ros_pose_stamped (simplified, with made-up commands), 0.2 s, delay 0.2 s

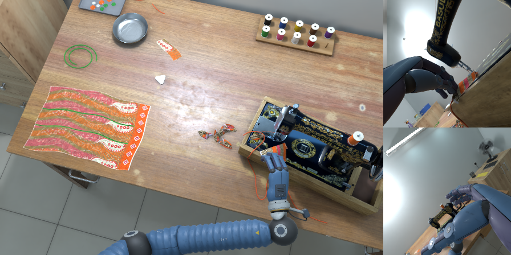R 660 -102 496, 14 99 -6, 99 -14 0, 116, tips 15 -27 139, 23 111 142, 6 111 142, -11 111 137. L 879 359 105, 25 79 -56, -36 -46 -81, 0, tips 15 -40 143, 23 -46 142, 6 -45 143, -10 -42 138. Camera 512 181 1337, 15 31 -94, 86 -50 -2
right_pose: {position: {x: 0.6604, y: -0.1025, z: 0.4960}, orientation: {x: -0.550, y: -0.478, z: -0.517, w: 0.449}}
right_gripper: {position: 0.1162}
right_thumb: {thumb_x: 0.0150, thumb_y: -0.0270, thumb_z: 0.1387}
right_index: {index_x: 0.0230, index_y: 0.1107, index_z: 0.1422}
right_middle: {middle_x: 0.0060, middle_y: 0.1110, middle_z: 0.1421}
right_ring: {ring_x: -0.0105, ring_y: 0.1115, ring_z: 0.1375}
left_pose: {position: {x: 0.8788, y: 0.3593, z: 0.1049}, orientation: {x: -0.853, y: 0.223, z: -0.025, w: 0.471}}
left_gripper: {position: 0.0000}
left_thumb: {thumb_x: 0.0147, thumb_y: -0.0395, thumb_z: 0.1430}
left_index: {index_x: 0.0234, index_y: -0.0463, index_z: 0.1425}
left_middle: {middle_x: 0.0062, middle_y: -0.0445, middle_z: 0.1429}
left_ring: {ring_x: -0.0103, ring_y: -0.0416, ring_z: 0.1376}

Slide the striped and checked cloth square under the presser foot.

right_pose: {position: {x: 0.6605, y: -0.1027, z: 0.4958}, orientation: {x: -0.550, y: -0.479, z: -0.517, w: 0.449}}
left_pose: {position: {x: 0.8780, y: 0.3645, z: 0.1045}, orientation: {x: -0.852, y: 0.217, z: -0.005, w: 0.476}}
left_thumb: {thumb_x: 0.0156, thumb_y: -0.0501, thumb_z: 0.1419}
left_index: {index_x: 0.0215, index_y: -0.0397, index_z: 0.1396}
left_middle: {middle_x: 0.0058, middle_y: -0.0409, middle_z: 0.1409}
left_ring: {ring_x: -0.0103, ring_y: -0.0424, ring_z: 0.1376}
